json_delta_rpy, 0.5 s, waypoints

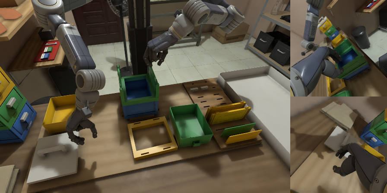R 630 -327 105, 15 22 -97, 9 -98 -20, 34, tips 15 22 124, 24 71 126, 6 71 126, -10 40 66, -21 39 59. L 419 -22 255, 0 -11 -99, 5 99 -11, 22, tips 15 -28 124, 24 -66 125, 6 -65 125, -10 -41 62, -21 -40 57. Base. Camera 980 -164 627, -70 12 -70, 19 98 -2

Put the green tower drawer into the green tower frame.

{"right": {"position": {"x": 0.1, "y": 0.1, "z": 0.2}, "grip": 0.36, "thumb": {"thumb_x": -0.1, "thumb_y": 0.0, "thumb_z": 0.0}, "index": {"index_x": 0.0, "index_y": -0.2, "index_z": 0.0}, "middle": {"middle_x": -0.2, "middle_y": -0.2, "middle_z": -0.1}, "little": {"little_x": -0.2, "little_y": 0.2, "little_z": -0.5}}, "left": {"position": {"x": 8.0, "y": 69.0, "z": -31.2}, "rotation": {"roll": 8.2, "pitch": -0.7, "yaw": -32.5}, "thumb": {"thumb_x": 0.0, "thumb_y": 0.0, "thumb_z": 1.0}, "index": {"index_x": 0.0, "index_y": -0.1, "index_z": 0.0}, "middle": {"middle_x": 0.0, "middle_y": -0.1, "middle_z": 0.1}, "ring": {"ring_x": 0.0, "ring_y": 0.8, "ring_z": 3.7}, "little": {"little_x": -0.3, "little_y": 0.0, "little_z": 2.9}}}
